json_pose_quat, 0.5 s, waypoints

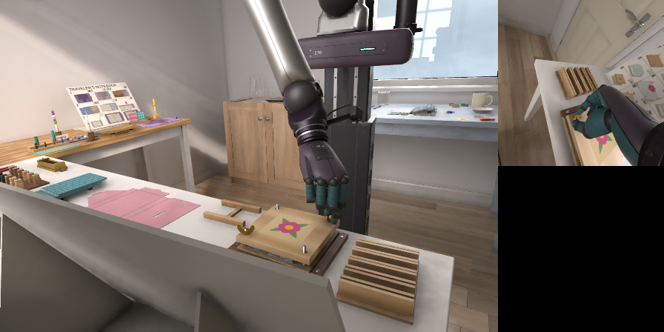R 446 77 54, 0 1 -100, 80 60 0, 4, tips 15 33 125, 15 60 126, 7 44 74, -10 41 66, -21 39 60. Base. Camera 974 199 331, -83 -46 -31, -46 88 -6
{"arm": {"position": [0.446, 0.077, 0.054], "rotation": [0.002, -0.449, -0.894, -0.002], "gripper": 0.004, "thumb": [0.015, 0.033, 0.125], "index": [0.015, 0.060, 0.126], "middle": [0.007, 0.044, 0.074], "ring": [-0.010, 0.041, 0.066], "little": [-0.021, 0.039, 0.060]}, "base": [0.000, 0.000, 0.000]}

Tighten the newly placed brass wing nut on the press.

{"arm": {"position": [0.446, 0.075, 0.054], "rotation": [-0.002, -0.775, -0.632, 0.000], "gripper": 0.003, "thumb": [0.015, 0.034, 0.125], "ring": [-0.010, 0.041, 0.065]}}
